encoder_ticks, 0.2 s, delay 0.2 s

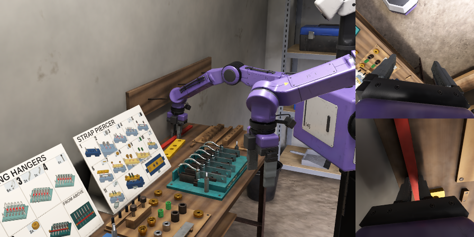R joints 110 45 -17 45 21 -63 -82, 479 -694 8, 6 -6 -100, -76 65 -9, 22. L joints 163 29 14 103 -10 -82 43, 479 284 261, 0 0 -100, 0 100 0, 94. Torso joints 718. Base. Camera 926 1198 759, -22 -92 -32, -97 24 -2
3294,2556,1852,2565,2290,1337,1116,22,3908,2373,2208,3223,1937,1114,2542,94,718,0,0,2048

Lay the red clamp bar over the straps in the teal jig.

3378,2545,1807,2626,2271,1339,1120,12,3912,2376,2206,3226,1935,1115,2541,94,718,0,0,2048
